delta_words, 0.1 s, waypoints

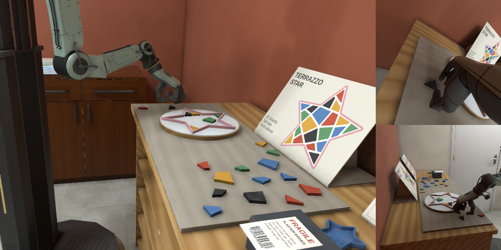R -56 374 1316, 0 100 0, 99 0 -12, 18, tips 22 30 129, 23 82 130, 8 52 89, -13 48 79. Base. Camera 409, 2 34 94, 100 -7 0

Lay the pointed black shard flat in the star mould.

R right 10 down 10 away 5 tipaway 0 close 1t500500499i500501500m500500500r500500500
